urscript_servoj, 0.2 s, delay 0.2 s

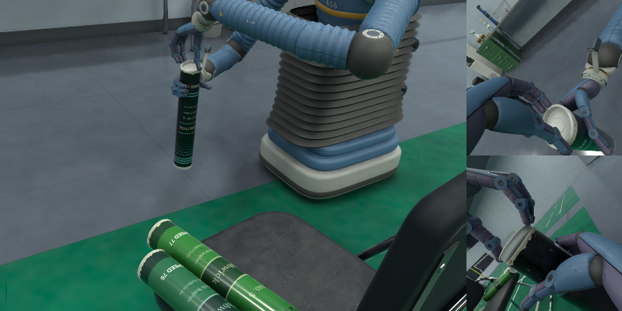R joints 35 34 -37 117 19 -9 108, 687 -7 501, 17 98 6, 98 -17 -4, 64, tips 11 3 144, 23 84 142, 7 81 142, -9 85 137. L joints 103 37 -82 113 82 -53 0, 699 -31 579, -1 -7 -100, -27 96 -6, 63, tips 15 -2 143, 23 -80 142, 6 -80 142, -10 -77 137. Torso joints 52. Camera 1385 1251 1080, -49 -71 -50, -84 53 7
servoj([0.6080, 0.5943, -0.6481, 2.0346, 0.3259, -0.1593, 1.8868]) # right
rq_move(115) # right
set_thumb([0.011, 0.003, 0.144]) # right
set_index([0.023, 0.084, 0.142]) # right
set_middle([0.007, 0.081, 0.142]) # right
set_ring([-0.009, 0.085, 0.137]) # right
servoj([1.7919, 0.6530, -1.4387, 1.9709, 1.4309, -0.9247, 0.0002]) # left
rq_move(117) # left
set_thumb([0.015, -0.002, 0.143]) # left
set_index([0.023, -0.080, 0.142]) # left
set_middle([0.006, -0.080, 0.142]) # left
set_ring([-0.010, -0.077, 0.137]) # left
set_torso([0.052])

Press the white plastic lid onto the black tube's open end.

servoj([0.6088, 0.5945, -0.6485, 2.0349, 0.3267, -0.1610, 1.8874]) # right
rq_move(148) # right
set_thumb([0.013, 0.014, 0.146]) # right
set_index([0.022, 0.072, 0.141]) # right
set_middle([0.007, 0.079, 0.142]) # right
set_ring([-0.009, 0.084, 0.137]) # right
servoj([1.7965, 0.6537, -1.4415, 1.9812, 1.4035, -0.9265, 0.0110]) # left
rq_move(125) # left
set_thumb([0.015, -0.005, 0.144]) # left
set_index([0.023, -0.078, 0.142]) # left
set_middle([0.006, -0.079, 0.142]) # left
set_ring([-0.010, -0.075, 0.137]) # left
